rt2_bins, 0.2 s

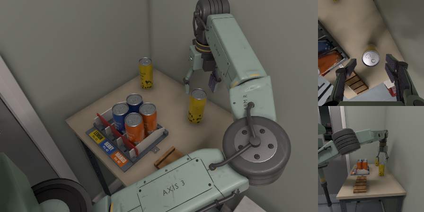R 742 146 163, 0 0 -100, 88 -48 0, 76. Base. Camera 290 -186 645, 44 53 -72, 76 -65 -1

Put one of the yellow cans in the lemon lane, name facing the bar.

0 127 128 122 128 128 128 93 128 128 128
